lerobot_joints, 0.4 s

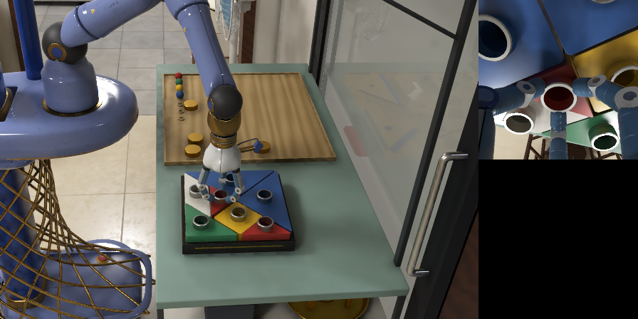R joints 15 49 -39 93 37 51 32, 434 -339 912, -1 0 -100, -19 -98 1, 30, tips 0 -23 145, 20 12 145, -20 12 145. Torso joints 585. Base. Camera 311 -1436 1796, 12 81 -58, 99 -11 5
{"j1.pos": 14.9, "j2.pos": 49.4, "j3.pos": -39.4, "j4.pos": 93.5, "j5.pos": 37.4, "j6.pos": 51.3, "j7.pos": 32.4, "grip.pos": 21, "thumb_x.pos": 0.0, "thumb_y.pos": -22.9, "thumb_z.pos": 145.1, "index_x.pos": 20.3, "index_y.pos": 12.2, "index_z.pos": 144.9, "middle_x.pos": -19.8, "middle_y.pos": 11.7, "middle_z.pos": 145.2, "t1.pos": 585.5, "forward.pos": 0.0, "left.pos": 0.0, "turn_left.pos": 0.0}

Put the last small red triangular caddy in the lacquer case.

{"j1.pos": 15.3, "j2.pos": 50.0, "j3.pos": -38.8, "j4.pos": 93.6, "j5.pos": 37.9, "j6.pos": 50.4, "j7.pos": 32.0, "grip.pos": 22, "thumb_x.pos": 0.0, "thumb_y.pos": -24.2, "thumb_z.pos": 145.2, "index_x.pos": 20.9, "index_y.pos": 12.9, "index_z.pos": 145.5, "middle_x.pos": -21.0, "middle_y.pos": 11.8, "middle_z.pos": 145.4, "t1.pos": 585.5, "forward.pos": 0.0, "left.pos": 0.0, "turn_left.pos": 0.0}
